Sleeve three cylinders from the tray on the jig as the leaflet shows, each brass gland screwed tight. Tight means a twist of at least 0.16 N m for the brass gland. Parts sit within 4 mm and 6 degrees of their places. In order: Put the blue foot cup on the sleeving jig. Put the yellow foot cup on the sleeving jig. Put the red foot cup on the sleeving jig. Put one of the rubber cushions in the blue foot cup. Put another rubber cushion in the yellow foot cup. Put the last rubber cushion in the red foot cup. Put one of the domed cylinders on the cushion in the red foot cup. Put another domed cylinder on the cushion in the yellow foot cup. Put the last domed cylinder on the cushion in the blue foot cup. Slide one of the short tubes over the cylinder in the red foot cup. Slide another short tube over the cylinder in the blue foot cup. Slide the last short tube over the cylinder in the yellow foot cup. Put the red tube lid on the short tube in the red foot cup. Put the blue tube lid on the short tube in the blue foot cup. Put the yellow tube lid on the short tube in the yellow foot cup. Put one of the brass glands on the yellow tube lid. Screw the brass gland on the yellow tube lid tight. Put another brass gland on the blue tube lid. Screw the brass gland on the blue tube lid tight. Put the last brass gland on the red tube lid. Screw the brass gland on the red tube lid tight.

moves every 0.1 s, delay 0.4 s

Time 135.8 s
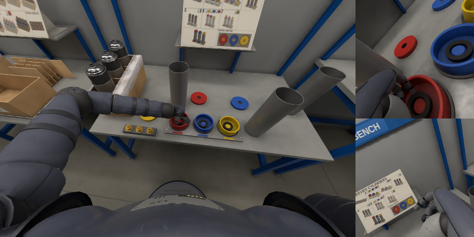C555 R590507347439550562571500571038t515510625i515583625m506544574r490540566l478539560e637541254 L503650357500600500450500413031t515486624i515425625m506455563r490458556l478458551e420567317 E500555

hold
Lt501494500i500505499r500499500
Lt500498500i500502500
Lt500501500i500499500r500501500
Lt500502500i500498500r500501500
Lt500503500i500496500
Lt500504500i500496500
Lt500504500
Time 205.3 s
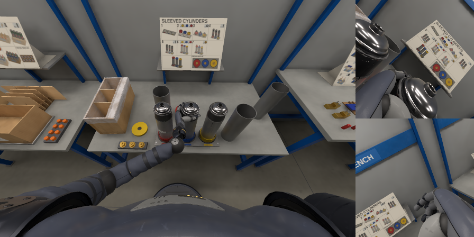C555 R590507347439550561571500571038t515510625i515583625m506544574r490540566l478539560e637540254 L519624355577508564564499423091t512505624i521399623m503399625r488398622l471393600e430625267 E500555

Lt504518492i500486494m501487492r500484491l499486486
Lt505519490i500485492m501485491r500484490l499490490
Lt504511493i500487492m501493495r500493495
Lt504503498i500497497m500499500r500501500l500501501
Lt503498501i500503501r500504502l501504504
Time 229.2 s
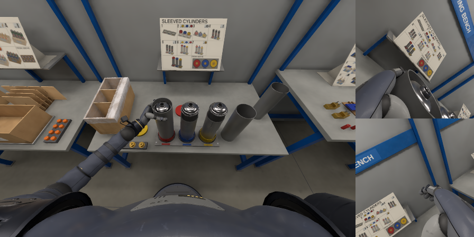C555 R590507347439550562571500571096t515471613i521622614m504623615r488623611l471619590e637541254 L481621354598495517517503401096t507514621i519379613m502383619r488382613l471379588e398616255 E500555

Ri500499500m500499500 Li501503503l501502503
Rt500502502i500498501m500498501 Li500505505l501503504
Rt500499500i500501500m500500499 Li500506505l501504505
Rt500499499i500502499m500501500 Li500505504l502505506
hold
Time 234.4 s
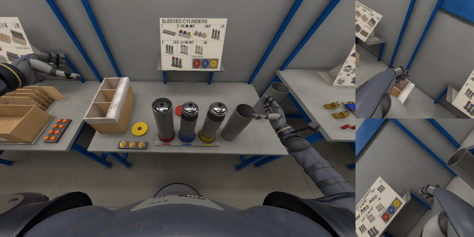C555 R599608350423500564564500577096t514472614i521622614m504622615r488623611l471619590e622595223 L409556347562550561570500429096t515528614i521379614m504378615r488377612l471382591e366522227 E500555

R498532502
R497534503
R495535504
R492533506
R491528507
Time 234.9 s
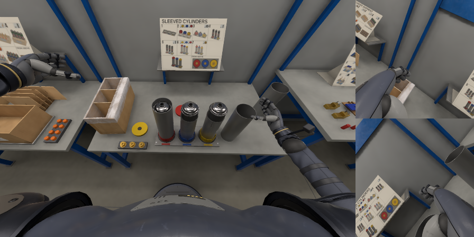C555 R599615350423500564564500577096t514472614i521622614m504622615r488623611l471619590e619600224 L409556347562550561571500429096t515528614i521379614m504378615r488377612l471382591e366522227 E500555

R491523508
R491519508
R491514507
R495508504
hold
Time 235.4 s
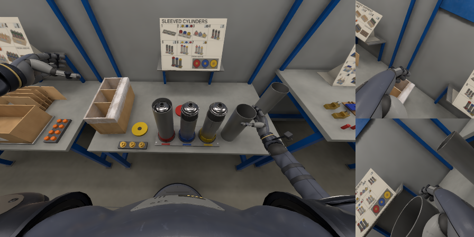C555 R595633353423500564564500577096t514472614i521622614m504622615r488623611l471619590e611609231 L409556347562550561571500429096t515528614i521379614m504378615r488377612l471382591e366522227 E500555

hold
hold
hold
Rt501504502i500496503m500496503r500495503l501497503
Rt501505503i500495504m500495504r500494504l501496504
Ri500495504m500495504
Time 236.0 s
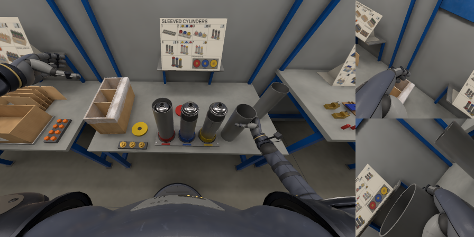C555 R592638356423500564564500577096t514472614i521622614m504622615r488623611l471619590e609611233 L409556347562550561570500429096t515528614i521379614m504378615r488377612l471382591e366522227 E500555

Rt500503503i500494504m500494504r500496503l500501499
Rt500501501i500499500m500494503r500496503
Rt500501501m500494503r500495503
Rt500502501m500495503r500495503
Rt500503502m500495503r500495503
Rt500504502m500500499r500495503
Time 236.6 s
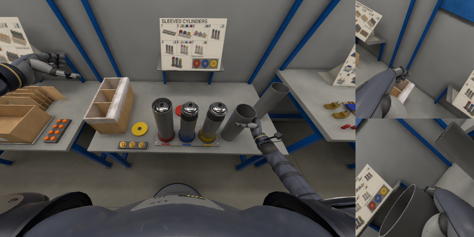C555 R593638356423500564564500577096t515477617i521617618m504615621r488616616l472617593e609611233 L409556347562550561570500429096t515528614i521379614m504378615r488377612l471382591e366522227 E500555

Ri500501500m500501499r500501500 L500500500
Rt500505503
Rt500505503
Rt500505503
Rt500509503i500494503m500497501r500496501l500499501
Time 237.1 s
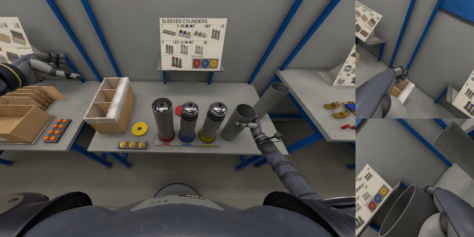C555 R592638356423500564564500577096t515481619i521617617m504611623r488611620l472617592e609611233 L409556347562550561570500429096t515528614i521379614m504378615r488377612l471382591e366522227 E500555

hold
Rt500508502i500494503m500496501
Rt500509503r500498501l500499501
Rt500510503i500495502m500496501
Rl500499501
hold
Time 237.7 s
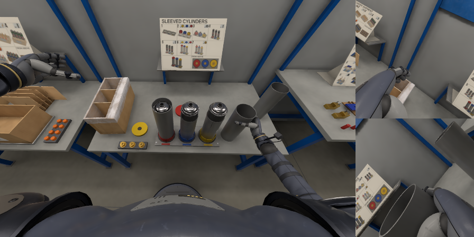C555 R592638356423500564564500577096t515485622i521617618m504612623r488612619l472617593e609611233 L409556347562550561570500429096t515528614i521379614m504378615r488377612l471382591e366522227 E500555

Rr500496501
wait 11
R500500499
R502500498
hold
hold
hold
Rt500510503m500494501
hold
Rt500512503i500495502r500495502l500499501
Rt500514503
hold
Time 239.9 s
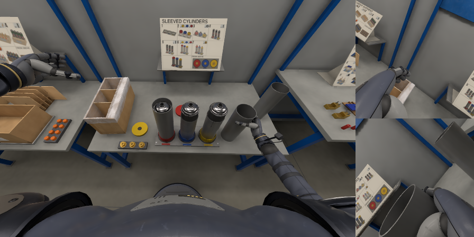C555 R593638355423500564564500577096t515487623i521615618m504611623r488612619l472616593e609611233 L409556347562550561570500429096t515528614i521379614m504378615r488377612l471382591e366522227 E500555

Rt499513503i500494503m500492501r500493502l500499501
Rt499513503i500493503m500491501
hold
Rt499516503i500492503l500499501
hold
Rt499518504m500491502r501493502
Rt499518503i499492503m500490501l500498501
Rt499520503i499491503r501492502
Rt499522504m500489502
Ri500490504l500498502
Rt499523504m500488502l500497503
hold
Rt499527503i500489504l500499501
hold
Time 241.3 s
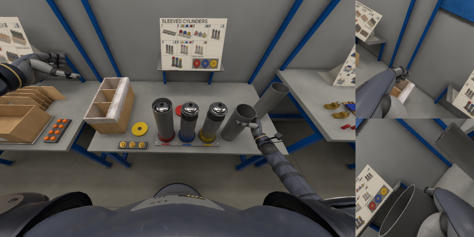C555 R593638355423500564564499577096t515491623i521613619m504610623r488611619l472612596e609611233 L409556347562550561570499429096t515528614i521379614m504378615r488377612l471382591e366522227 E500555

Rt499529503i500488504m501487501r500491503
hold
Rt499529503i500487504m500486501r500490503l501497502
Rt499530503
Rt499532503i499486505r500489503
Rt499533502m500485501l500497502
Rt499535502
Rt499536502i500484505m501484502r501488503l500497502
R500499499
Rt499538502i500483505l500497502
R500498499
R500496499
R500494499
R500492499
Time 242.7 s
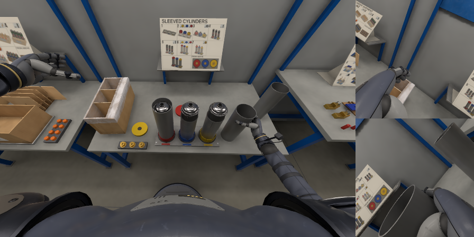C555 R593638355424500564564499576096t515493624i521612619m504610624r488610620l472610598e609611232 L409556347562550561570500429096t515528614i521379614m504378615r488377612l471382591e366522227 E500555

R500489499
R500485499
R500480500t504538502i501485504r502487503
R499478500t506542501i501482505m501488501r501494502
R498478499
R498477499
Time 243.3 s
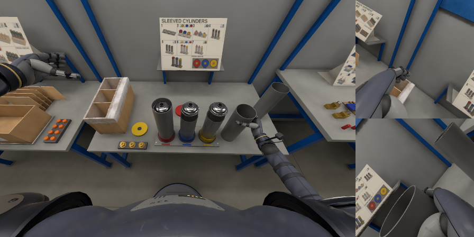C555 R593637354423501564564501577096t511493623i519612619m503610624r486610620l471610598e610610231 L409556347562550561570499429096t515528614i521379614m504378615r488377612l471382591e366522227 E500555

R499484499
R499491499
hold
hold
hold
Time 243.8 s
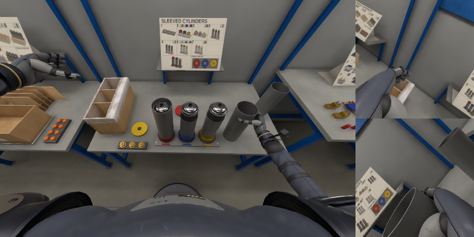C555 R593628355423500564564500577096t508493623i519612619m502610623r486611620l471610598e613607229 L409556347562550561571500429096t515528614i521379614m504378615r488377612l471382591e366522227 E500555

hold
R498495498
R498494497
hold
hold
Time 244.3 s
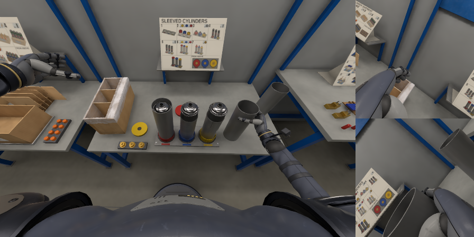C555 R593628355423500564564500577096t507493623i519611619m502610623r486611620l471610598e613607229 L409556347562550561571500429096t515528614i521379614m504378615r488377612l471382591e366522227 E500555

R499494498
R499489498
R499483499
R499475499
R498469498501499499500
R498461498
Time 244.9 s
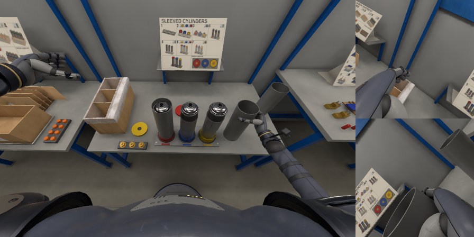C555 R593628354423500564564500577096t507493623i519611619m502610623r486611620l471610598e613607229 L409556347562550561570500429096t515528614i521379614m504378615r488377612l471382591e366522227 E500555

R498455498
R498447499500499499500
R497443500
R496440503
R495442507501501499500
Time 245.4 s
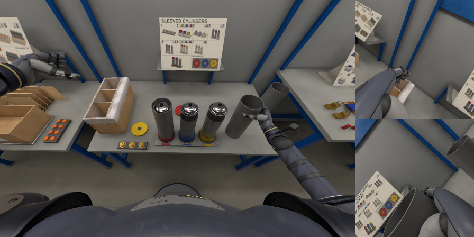C555 R593616354423500564564500577096t507493623i518611619m502610623r486611620l471610598e617602227 L409556347562550561570499429096t515528614i521379614m504378615r488377612l471382591e365522227 E500555

R494443513501502499500
R493444518501504499500e510486524
R492447524501505499500e507490532
R490452528501506499500e504492539
R487455530501507500500e500496544
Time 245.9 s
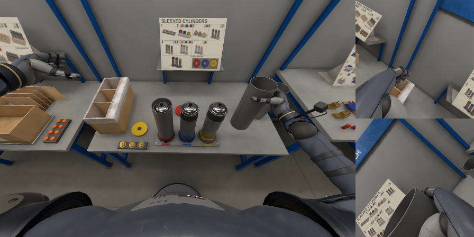C555 R592585358423501564564500577096t507493623i518611619m502610623r486611620l471610598e628587231 L409556347562550561571500429096t515528614i521379614m504378615r488377612l471382591e365522227 E500555

R483459531501507500500e494500548
R475462530501505499500e488503551
R467465528e483505552
R458470524500500499500e478507551
R452474519500498499500e475506547
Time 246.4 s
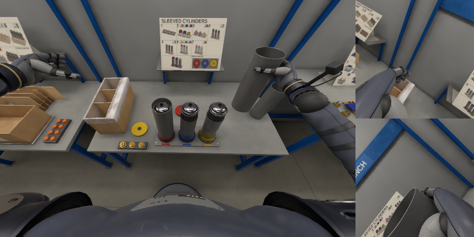C555 R587561373430500572572500570096t507493623i518611619m502610623r486611620l471610598e628584253 L409556347562550561571500429096t515528614i521379614m504378615r488377612l471382591e365522227 E500555

R449479515501496499500e473505542
R447482511501495499500e474503537
R446484506500494499500e474502533
R446483501501493499500e474501529
R447482492501493499500e478499524
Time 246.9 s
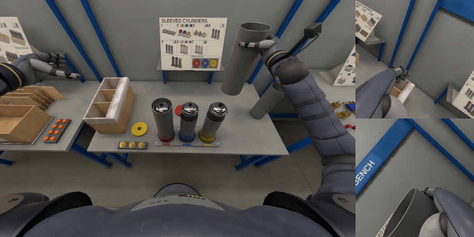C555 R566548388431500572572500569096t507493623i518612619m502610623r486611620l471610598e616588279 L409556347562550561571499429096t515528614i521379614m504378615r488377612l471382591e366522226 E500555

R450480482500493500500e481497520
R456478471500493500500e487497514
R463477462500494499500e492496511
R471478455500495499500e498496507
R477480451500495499500e499496505
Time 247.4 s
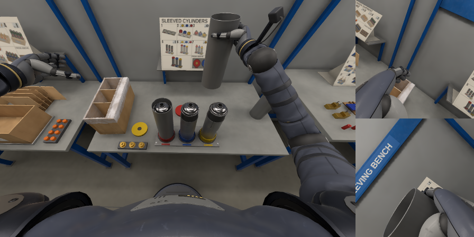C555 R538542390423500564564500577096t507493623i518612619m502610623r486611620l471610598e602589293 L409556347562550561571499429096t515528614i521379614m504378615r488377612l471382591e366522226 E500555

R479483450500495499500e500496504
R480487452501495499500e499498504
R483501461501495499500e500506497
R489515473500496499500e502513490
R495523486e505517484
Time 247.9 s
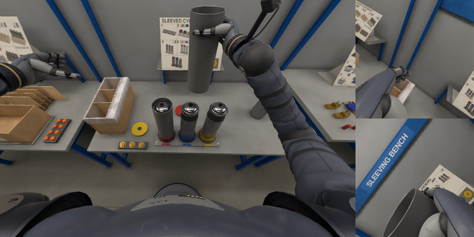C555 R520533368417500555555500583096t507493623i518612619m502610623r486611620l471610598e599588297 L409556347562550561570499429096t515528614i521379614m504378615r488377612l471382591e366522227 E500555

R499523495e507516483
R501513498e506509489
R500502498e504503497
Re502499502
hold
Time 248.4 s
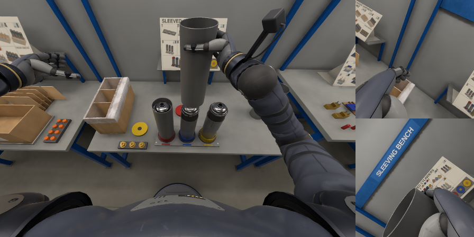C555 R514538353414500550550500586096t508493623i518612619m502610623r486611620l471610598e599594293 L409556347562550561570499429096t515528614i521379614m504378615r488377612l471382591e366522227 E500555

hold
hold
hold
R501496497
R501496497
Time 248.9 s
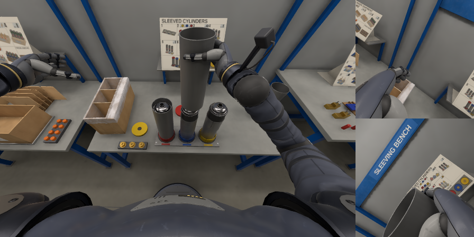C555 R514543353413500550550500587096t507493623i518612619m502610623r486611620l471610598e600596290 L409556347562550561570499429096t515528614i521379614m504378615r488377612l471382591e366522227 E500555

hold
hold
R498504500
R497511503e500508494
R497515503e501509492
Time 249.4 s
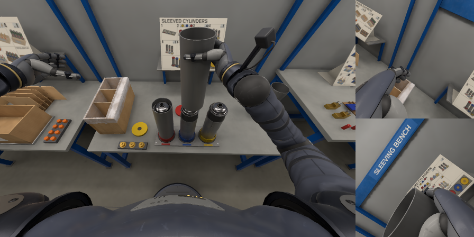C555 R514543353413500550550500587096t507493623i518611619m502610623r486611620l471610598e600596290 L409556347562550561570499429096t515528614i521379614m504378615r488377612l471382591e366522227 E500555

R497513502e501509492
R498513499e502507492
R499510497e503507492
R500509497e502507492
R500509497e502506492
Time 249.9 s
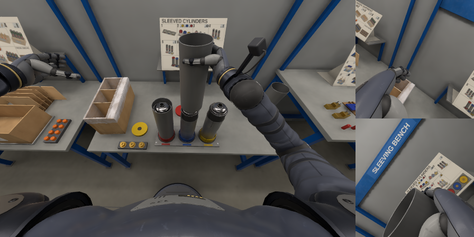C555 R513548355413500550550500587096t507493623i518612619m502610623r486611620l471610598e600599287 L409556347562550561570499429096t515528614i521379614m504378615r488377612l471382591e366522227 E500555

R500509497e503505492
R500510497e503505491
R501510496501500500500e503507489
R502512495502500501500e504508485
R503517494502500501500e504511480
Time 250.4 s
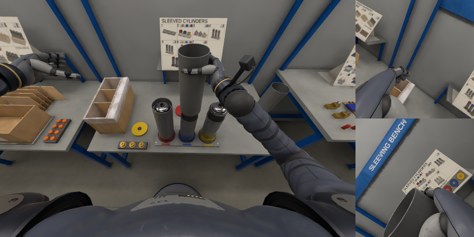C555 R513557356413500550550500587096t507493623i518612619m502610623r486611620l471610598e600604281 L409556347562550561570499429096t515528614i521379614m504378615r488377612l471382591e366522227 E500555

R504523493502500501500e502514474
R504531493502500502500e500517467
R504536493502500502500e496517463
R502539495e492517465
R500538497e488516470
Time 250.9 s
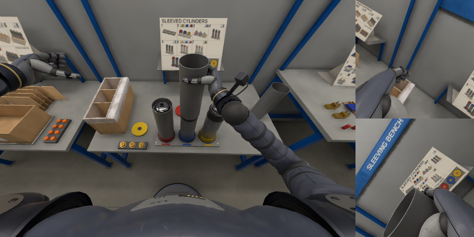C555 R514568354414498550550499586096t507493623i518612619m502610623r486611620l471610598e601611269 L409556347562550561570499429096t515528614i521379614m504378615r488377612l471382591e366522227 E500555

R498539498e485515473
R498540498e482514473
R499539498e478514474
R499538497e475513475
R498533497e475511480
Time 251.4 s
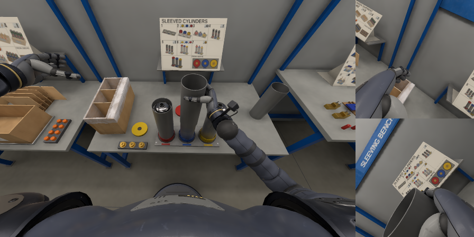C555 R516591353414495550550499586096t507493623i518612619m502610623r486611620l471610598e595620250 L409556347562550561570499429096t515528614i521379614m504378615r488377612l471382591e366522227 E500555

R498527498e476508484
R499519498e481506489
R499514498e486504493
R499509498e489502495
R499505498e491501497
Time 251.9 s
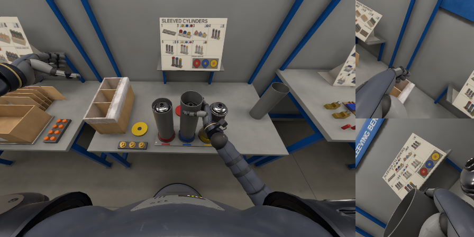C555 R515613353414495550550499586096t507493623i518611619m502610623r486611620l471610598e580627237 L409556347562550561570499429096t515528614i521379614m504378615r488377612l471382591e366522227 E500555

R499504498e493502497
R499504498e493502498
R499501498e495501498
Rt506542501e496500499
R499500499500499500500e497500499
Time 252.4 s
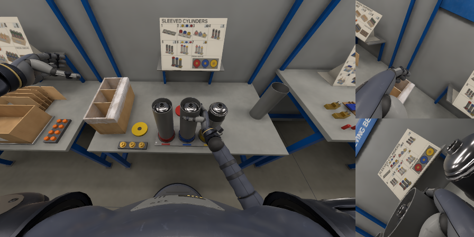C555 R515622353414495550550499586096t507493623i518611619m502610623r486611620l471610598e573629234 L409556347562550561571499429096t515528614i521379614m504378615r488377612l471382591e366522227 E500555

Re497500499
Re497501499
Re496501499
hold
hold
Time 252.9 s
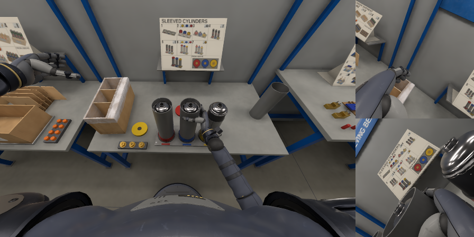C555 R515623353414494550551498586096t509493624i519612619m503610623r487611620l472610598e573629234 L409556347562550561571500429096t515528614i521379614m504378615r488377612l471382591e366522227 E500555

R500497499500500499500t504542501i501481505r501493502
hold
R499497500
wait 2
Rt503542501l501498502
R500500499501500501500t502531502i501486504m501490501r501495501
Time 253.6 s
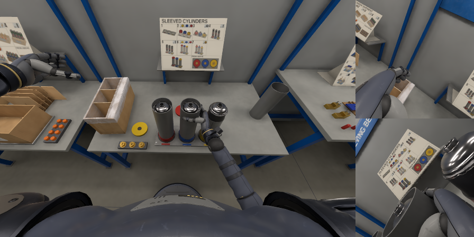C555 R516623353414495551551498586096t509493623i519612619m503610623r487611620l472609598e573629234 L409556347562550561570499429096t515528614i521379614m504378615r488377612l471382591e366522227 E500555

Rt501510502i500495502m500497501r500498501l500499501
Rt500499500i500501499m500501499r500501500l500498501
Rt500498500i500502498m500503498r500503499l500498501
Rt500498500i500504498m500504498r500504497l501498501
R498501499t500499500i500505497m500505497r500505497l500504497
Rt503491496i501514491m501511493r501510493l500511490
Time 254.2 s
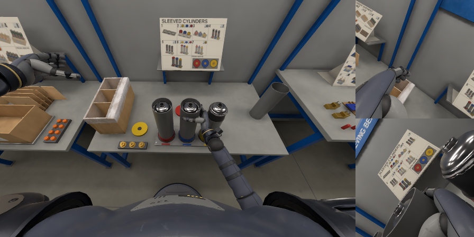C555 R516623353414494551551497586096t509492623i519612619m502610623r486611620l472612597e573629234 L409556347562550561571500429096t515528614i521379614m504378615r488377612l471382591e366522227 E500555

Rt507483489i502513491m501510493r501508494l499512488
Rt505483489i502509494m501505496l499507493
Rt502492494i501501499l500501499
Rt501500500i501496503l501498502
Ri500495505
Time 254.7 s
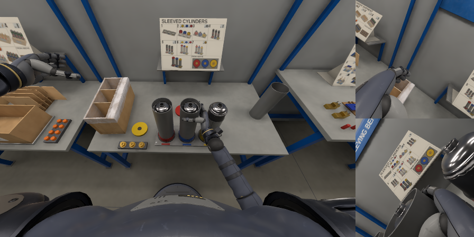C555 R515622353414493550551497586096t510482620i519622613m503620618r487619614l472617592e573629234 L409556347562550561571500429096t515528614i521379614m504378615r488377612l471382591e366522227 E500555

Rt501502501i500495504
Rl500499501
R501499500499500500500
R504489498498499501500
R507478496498499502500
